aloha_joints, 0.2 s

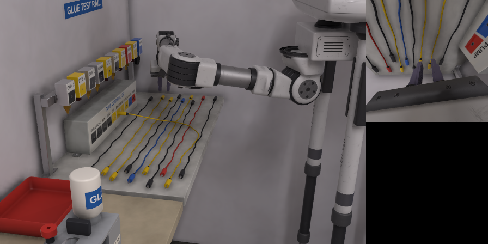R joints -15 100 86 99 -98 -69 -4, 672 -385 82, 7 -39 -92, 99 15 1, 21. Torso joints 573. Base. Camera 588 1285 573, 1 -93 -36, -100 0 -1
[-0.258, 1.738, 1.499, 1.735, -1.711, -1.212, -0.067, 0.19, 0.573, 0.000, 0.000, 0.000]

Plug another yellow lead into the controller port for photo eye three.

[-0.153, 1.686, 1.515, 1.646, -1.730, -1.216, 0.152, 0.19, 0.573, 0.000, 0.000, 0.000]
